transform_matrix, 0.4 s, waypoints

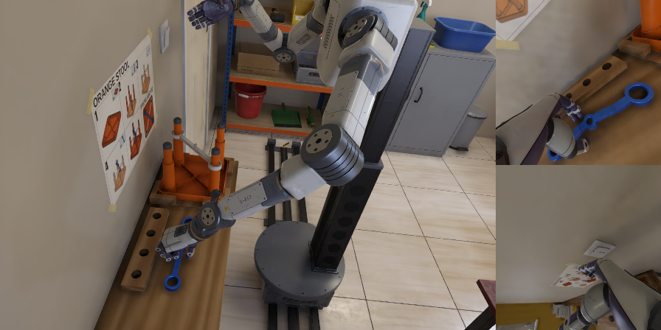R 506 -66 544, -3 99 14, 90 8 -43, 96, tips 15 -12 123, 21 106 124, 4 106 125, -13 107 122, -28 104 102. L 492 483 23, 0 0 -100, -100 1 0, 38, tips 15 -20 124, 23 -73 126, 7 -74 125, -10 -40 66, -22 -39 60. Base. Camera 347 1073 839, -2 -78 -62, -99 -5 10
right matrix: 0.439 0.898 -0.026 0.506 -0.113 0.084 0.990 -0.066 0.891 -0.431 0.139 0.544; gripper: 0.096; thumb: 0.015 -0.012 0.123; index: 0.021 0.106 0.124; middle: 0.004 0.106 0.125; ring: -0.013 0.107 0.122; little: -0.028 0.104 0.102
left matrix: -0.013 -1.000 0.004 0.492 -1.000 0.013 0.001 0.483 -0.001 -0.004 -1.000 0.023; gripper: 0.038; thumb: 0.015 -0.020 0.124; index: 0.023 -0.073 0.126; middle: 0.007 -0.074 0.125; ring: -0.010 -0.040 0.066; little: -0.022 -0.039 0.060
base: 0.000 0.000 0.000

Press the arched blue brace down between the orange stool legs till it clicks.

right matrix: 0.439 0.898 -0.026 0.506 -0.114 0.084 0.990 -0.066 0.891 -0.431 0.139 0.544
left matrix: -0.013 -1.000 0.004 0.492 -1.000 0.013 0.001 0.483 -0.001 -0.004 -1.000 0.024; gripper: 0.022; thumb: 0.015 -0.028 0.124; index: 0.024 -0.061 0.125; middle: 0.007 -0.065 0.125; ring: -0.010 -0.040 0.065; little: -0.021 -0.039 0.060
